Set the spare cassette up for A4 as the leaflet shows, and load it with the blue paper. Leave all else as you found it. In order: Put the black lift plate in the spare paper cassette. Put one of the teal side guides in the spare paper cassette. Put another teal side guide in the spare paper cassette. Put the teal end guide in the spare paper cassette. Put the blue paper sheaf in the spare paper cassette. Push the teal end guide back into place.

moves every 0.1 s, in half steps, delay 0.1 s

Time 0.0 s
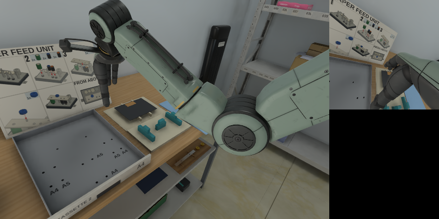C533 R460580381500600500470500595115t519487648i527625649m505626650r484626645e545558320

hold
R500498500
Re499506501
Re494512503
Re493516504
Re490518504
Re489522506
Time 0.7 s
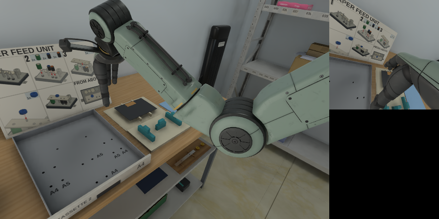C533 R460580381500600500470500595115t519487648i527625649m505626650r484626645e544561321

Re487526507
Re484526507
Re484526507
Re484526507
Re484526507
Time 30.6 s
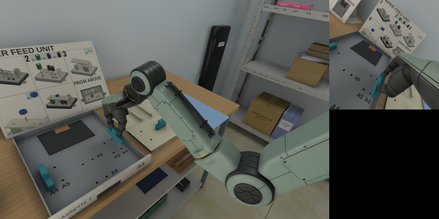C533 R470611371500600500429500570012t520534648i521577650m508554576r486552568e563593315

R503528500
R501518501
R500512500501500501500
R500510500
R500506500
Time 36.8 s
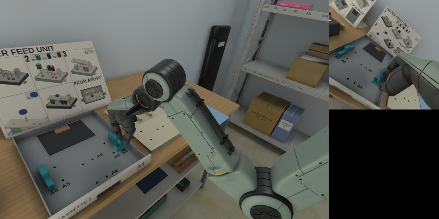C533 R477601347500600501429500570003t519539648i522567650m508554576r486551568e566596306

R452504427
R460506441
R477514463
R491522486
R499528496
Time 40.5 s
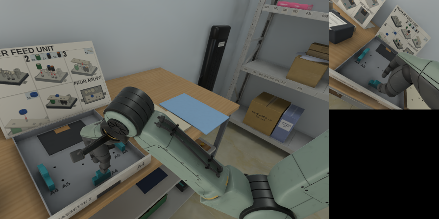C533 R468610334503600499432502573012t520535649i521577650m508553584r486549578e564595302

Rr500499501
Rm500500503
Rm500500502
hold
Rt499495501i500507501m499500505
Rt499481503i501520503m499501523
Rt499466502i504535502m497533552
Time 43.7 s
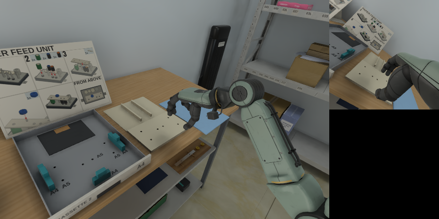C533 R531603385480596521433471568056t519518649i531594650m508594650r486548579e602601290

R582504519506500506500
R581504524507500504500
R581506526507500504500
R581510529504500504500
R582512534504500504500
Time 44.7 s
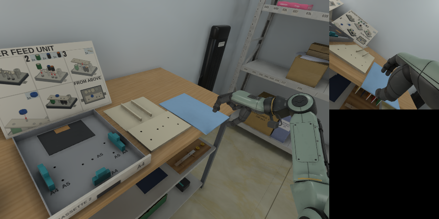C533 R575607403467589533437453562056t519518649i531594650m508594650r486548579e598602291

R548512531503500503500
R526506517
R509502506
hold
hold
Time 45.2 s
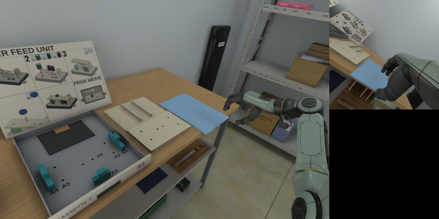C533 R587609410464587535438450561056t519518649i531594650m508594650r486548579e600602299

R500500500
R500504500501500501500t500503500i500497500m500497500
R500508500504500504500t500505500i500495500m500495500
R499518501509500508500i500495500m500495500
R499530501516500515500t500504500i500495500m500495500
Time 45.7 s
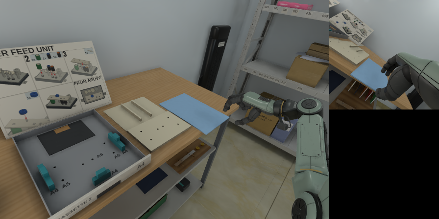C533 R587610410463586536439448560052t519521649i531591650m508591650r486548579e600602298

R499540501520500520500t500504500i500495500m500495500
R500544503523500523500t500504500i500495500m500495500
R499548504524500524500t500504500i500495500m500495500
R499550504524500524500t500504500i500495500m500495500
R497546506523500523500t500504500i500495500m500495500
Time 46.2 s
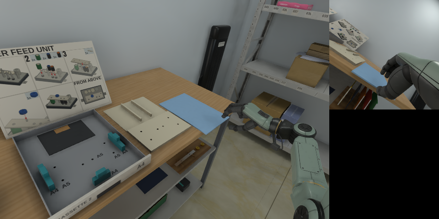C533 R586620411448569551451427548038t520527649i531584650m508583650r486548579e598602294

R493540510518500518500t500505500i500495500m500495500
R485530516514500514500t500505500i500495500m500495500
R477516523509500508500t500505500i500495500m500495500
R476506524t500505500i500495500m500495500
R477500520t500505500i500495500m500495500
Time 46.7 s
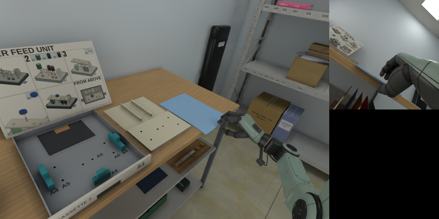C533 R581629416438550560464414535022t520534649i531575650m508575650r486548579e600602299

R485498513500500500500t500505500i500495500m500495500
R494498506t499505500i500494500m500495500
R499500501t499505500i500494500m500495500
Rt500505500i500494500m500495500
Rt500506500i500494500m500495500
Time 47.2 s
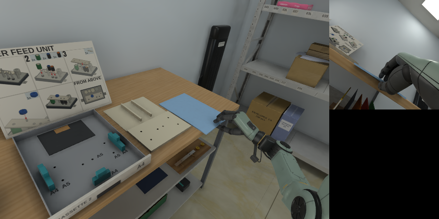C533 R579629419438550560464414535008t519541649i531568650m508568650r486548579e601602300

Rt500506500i500494500m500494500
Rt500507499i500493499m500493499
Rt500505499i499495499m500497499
Rt500511497i498493498m499494497r500500499
Rt501517495i498491497m499491496r500500497
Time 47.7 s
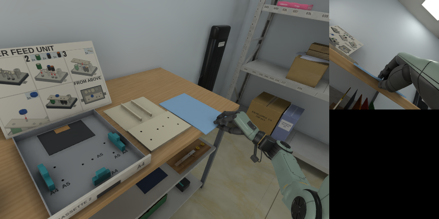C533 R579628419438550561464413535003t520542650i532562651m509565652r486548579e601602300

Rt501520494i497490496m499490495r500500496
Rt501519494
Rm498490495r500500497
Rr500500497
R499498501r500501497
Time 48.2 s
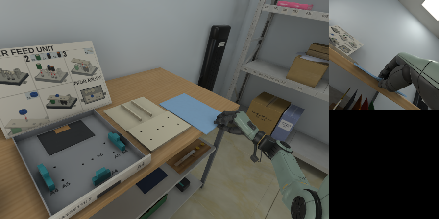C533 R579628419438550561464413535000t520544650i531562651m508565651r486548574e601602300

R497492503r500501497
R496482504r500501497
R493472507499500499500r500501497
R489460511r500501497
R486448514497500497500r500501498
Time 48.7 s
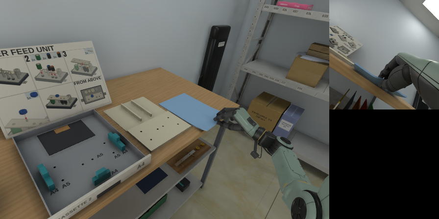C533 R577622421438551560463414536000t519544650i531562651m508563651r486550569e600602299

R480438517497502497500r500501498
R476430521497502497500r500501499
R470422527496500496500r500501499
R468414533496500496500
R462412538496500496500
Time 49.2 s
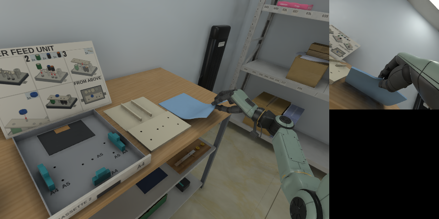C533 R570602427441556558460417540000t519544650i531562651m508563651r486552567e600601302

R458414543496500496500
R454418547496500496500
R449422548496500496500
R445426553496500496500
R442430555497500497500
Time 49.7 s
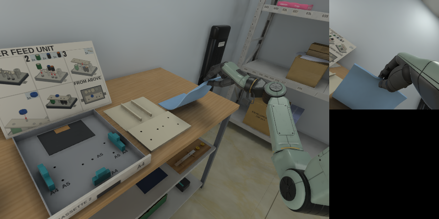C533 R558582439444562555456421544000t519544650i531562651m508563651r486552567e601600315

R444434557499500499500
R445434555500500497500
R446432548500500497500
R448430541
R448432530500500500500
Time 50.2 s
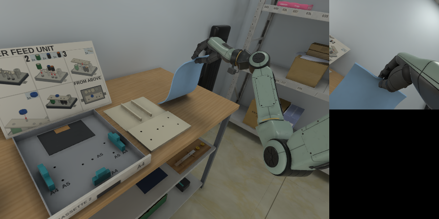C533 R543564454445564554454423545000t519544650i531562651m508563651r486552567e597593336

R446436517i498491497
R445442504
R442444490
R440450475
R438460464
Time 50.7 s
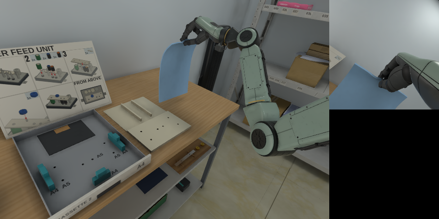C533 R527547455446565554454424545000t519544650i531561651m508563651r486552567e589587348

R432470452
R426478444
R422488440
R418494438
R416498437
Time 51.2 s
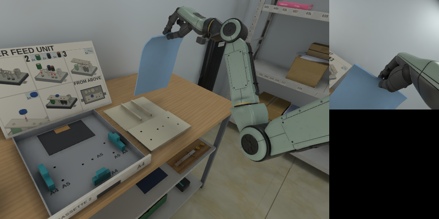C533 R507541441446565554454424545000t519544650i531561651m508563651r486552567e580587344

R416498434
R416498434
R418498435
R418498435
R418498435
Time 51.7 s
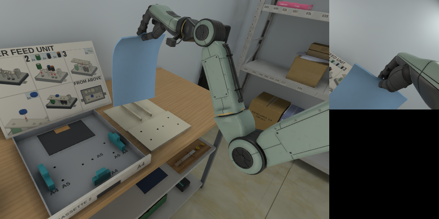C533 R481541421446564554454424545000t519544650i531561651m508563651r486552567e568589334

R418498435
R418500435
R416498434
R416498434
R418498435
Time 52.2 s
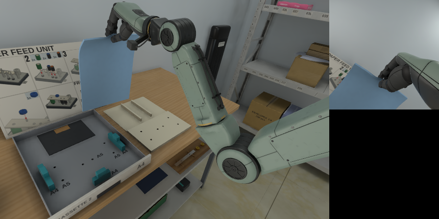C533 R460541405446564554454424545000t519544650i531561651m508563651r486552567e559588327

R418500435
R421504438
R425510442
R432514447
R440516452
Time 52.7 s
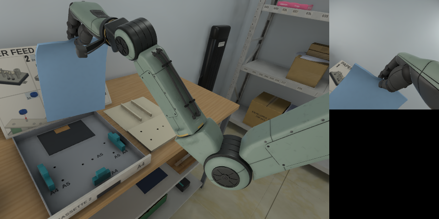C533 R438543388446565554454424545000t519544650i531561651m508563651r486552567e547584320

R450518459
R460516466
R469516475
R476516482
R484516487
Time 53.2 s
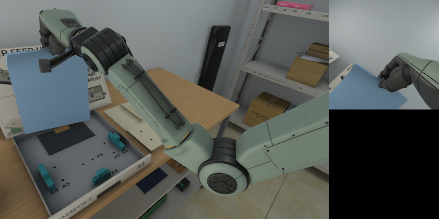C533 R425549378446564554454424545000t519544650i531561651m508563651r486552567e542582314

R493512493
R500506497
hold
hold
hold
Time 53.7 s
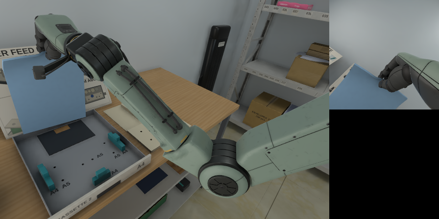C533 R424551377445564554454423545000t519544650i531561651m508563651r486552567e542582314

R500500500
hold
hold
hold
hold
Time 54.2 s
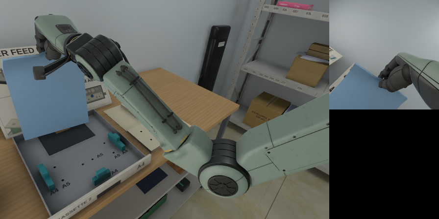C533 R424551377445564554454424545000t519544650i531561651m508563651r486552567e542582314

hold
R507510496499502501500
R514524489
R530534473497502500500
R542540457496502499500
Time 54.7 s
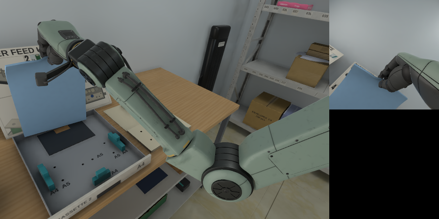C533 R426555375446565554455424546000t519544650i531561651m508563651r486552567e544584313

R548544452496500499500
R548550455497500497500
R544560459497500497500
R538566462496500496500
R538566462
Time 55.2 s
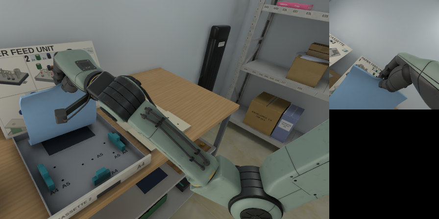C533 R440571362448568551453427550000t519544650i531561651m508563651r486552567e562594304

R539564460496500496500
R539562460494500494500
R538562462494500494500
R538564462493500493500
R537562463493500490500
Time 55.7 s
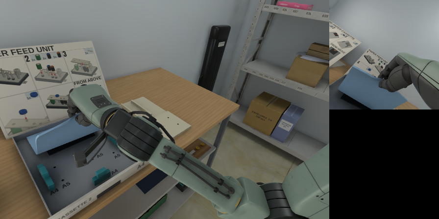C533 R451589351451573547450432553000t519544650i531561651m508563651r486552567e577599299

R534560469493500490500
R527556473490500490500
R521550479489500489500
R515546484489500489500
R511542489490500490500
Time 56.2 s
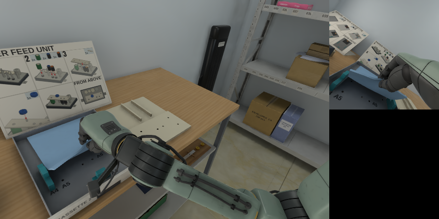C533 R458603344457580541444440558000t519544650i531561651m508563651r486552567e584600297

R510538490490500490500
R508532491491500492500
R507526493493500493500
R504514496497500494500
hold
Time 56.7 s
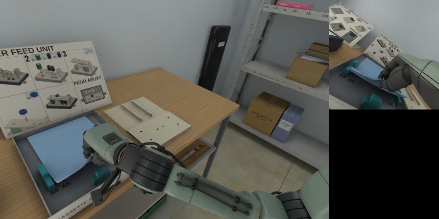C533 R460613342464586535440449562000t519544650i531561651m508563651r486552567e585601297

R500500500499500499500
hold
hold
hold
Rt501509497i499501500m500500498r500499503
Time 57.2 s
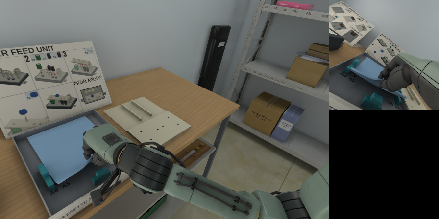C533 R460613342464587535440450562000t519544650i531561650m508562651r486552567e585601297

Rt501493499i501515501m500515500r500499506
Rt500481499i501523500m500522500r500497511
Rt500478499i500524499m500518499r500498509
Rt500481499i499516499m500513500
Rt501489499m500506500r500500503
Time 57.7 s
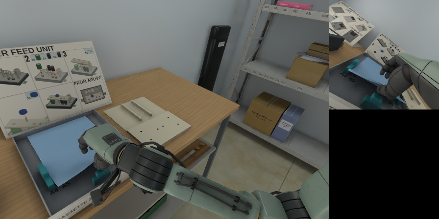C533 R460613342465587535440450562040t519525649i532584650m508583650r486549578e585601297

hold
hold
Rt500501500
Rt500503500
Rt500504500
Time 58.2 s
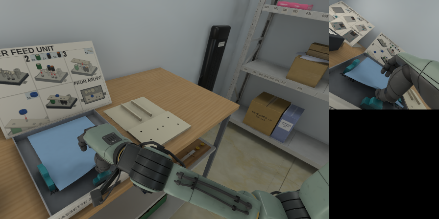C533 R460613342465587535440450562051t520518648i531589650m508588650r486549580e585601297

R500498500t500505500
R506492494
R513486487t499504500
R518480484t499504501
R521474482499500499500t500502501
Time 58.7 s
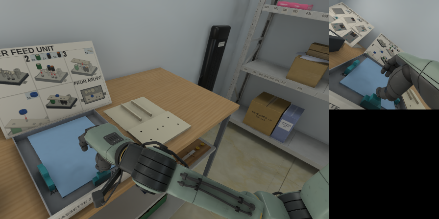C533 R462611340464587535440450562046t519523648i531589650m508588650r486549580e586601297

R527456473494500494500
R532438464490500490500
R538424459486498486500t500499500
R542418457484498482500
R541420459484498482500
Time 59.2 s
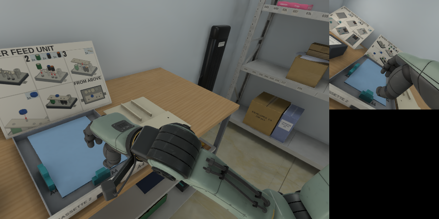C533 R472595330471592527436460565045t519524649i531589650m508588650r486549580e585601296

R537428460487498485500
R527446470490498487500
R517466483493500490500
R507484493
hold
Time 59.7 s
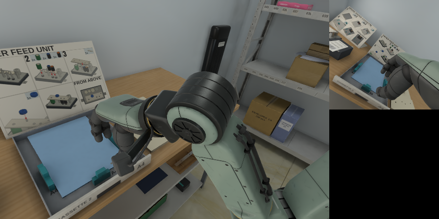C533 R480581322481596519431473568046t519524649i531589650m508588650r486549580e572598295

hold
hold
hold
hold
hold
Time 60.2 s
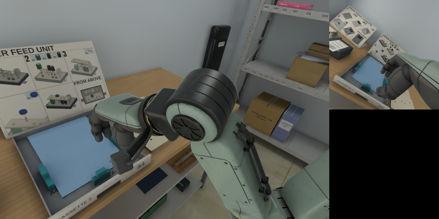C533 R480581322481597518431474568046t519524649i531589650m508588650r486549580e571598295

hold
hold
hold
